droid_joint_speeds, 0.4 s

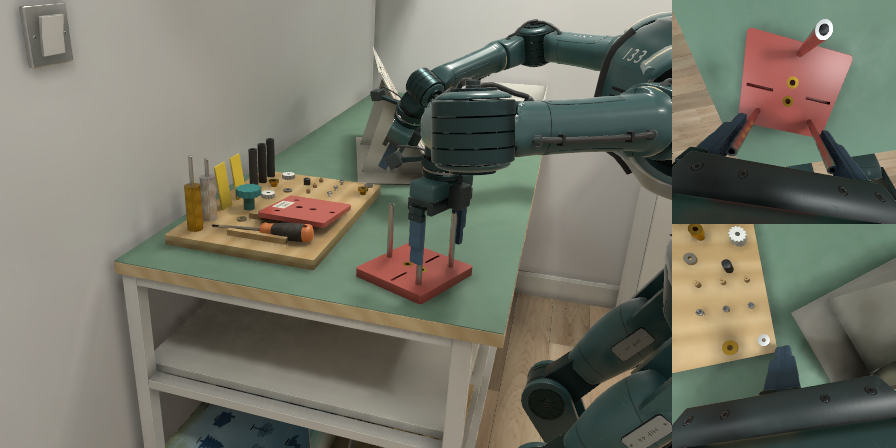R joints 91 44 -104 96 -120 72 56, 571 -254 875, 43 -20 -88, 2 -97 23, 0. L joints 93 42 -104 121 -94 79 55, 370 138 869, 0 0 -100, -40 -91 0, 100. Torso joints 356. Base. Camera 203 1104 1310, 31 -87 -39, -94 -34 1

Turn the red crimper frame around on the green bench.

[0.00, 0.00, 0.00, 0.00, 0.00, 0.00, 0.00, 1.00, 0.00, 0.08, 0.00, 0.00, 0.00, 0.00, -0.79, 0.18, 0.000, 0.000, 0.000, 0.000]
